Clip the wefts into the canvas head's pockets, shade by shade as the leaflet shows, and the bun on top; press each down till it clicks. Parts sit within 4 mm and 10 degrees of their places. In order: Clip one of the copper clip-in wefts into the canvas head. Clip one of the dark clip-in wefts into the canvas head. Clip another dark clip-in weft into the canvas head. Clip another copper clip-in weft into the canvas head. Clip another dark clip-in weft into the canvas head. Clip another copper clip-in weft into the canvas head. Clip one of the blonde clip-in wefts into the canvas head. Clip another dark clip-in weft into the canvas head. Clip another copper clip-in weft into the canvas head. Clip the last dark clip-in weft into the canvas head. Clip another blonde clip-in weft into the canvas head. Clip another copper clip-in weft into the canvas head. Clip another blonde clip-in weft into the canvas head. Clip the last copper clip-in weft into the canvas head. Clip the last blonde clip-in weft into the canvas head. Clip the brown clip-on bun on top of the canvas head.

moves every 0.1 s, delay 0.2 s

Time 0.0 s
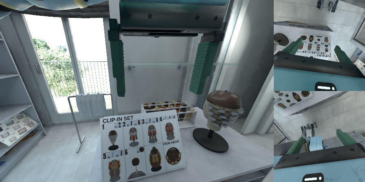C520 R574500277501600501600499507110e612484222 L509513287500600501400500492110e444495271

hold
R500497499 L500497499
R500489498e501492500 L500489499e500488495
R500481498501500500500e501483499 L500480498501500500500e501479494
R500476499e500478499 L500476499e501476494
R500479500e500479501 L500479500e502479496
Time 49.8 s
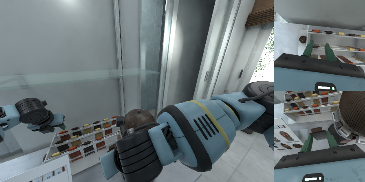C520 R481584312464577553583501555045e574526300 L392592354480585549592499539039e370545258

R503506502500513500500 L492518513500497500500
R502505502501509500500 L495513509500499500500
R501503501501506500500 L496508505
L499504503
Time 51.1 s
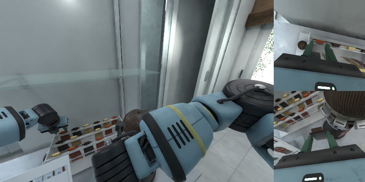C520 R483588313483577561597501525045e563526300 L384606364476586545588499548039e376550266

R506516496499515500500 L498507503
R507518496499517500500e482509501 L499505502
R508519498499518500500e482507500
R509520500499518500500e485511501 L499500500500500500476
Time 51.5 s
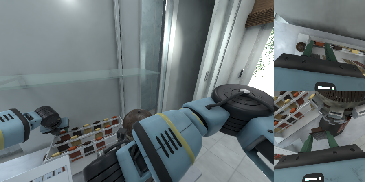C520 R485594312495579562600501506045e559529301 L383610366476586544588499548039e377552268

R510519502499517500500 L500500500
R510518504499516500500
R510515507499514500500
R510513509499512500500
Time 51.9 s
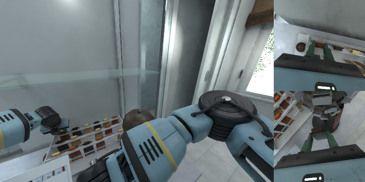C520 R489602312511579560598501480045e552533301 L383610366476586544588499548027e378552268

R510510511500509500500
R509508513500507500500
R507505511500505500500
R504503507
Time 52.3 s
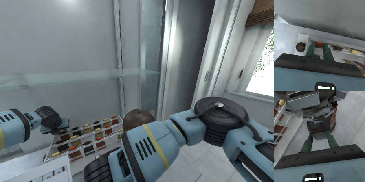C520 R494607317522580556593501463045e552539302 L383610366476586544588499548027e378552268

R502501503500501500500
hold
R500499500
hold
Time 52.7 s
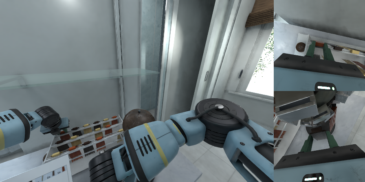C520 R495608319523580555592501460045e553539303 L383610366476586544588499548027e378552268

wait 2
R500500501
R501500503
R502500505
R502500505
R502500505
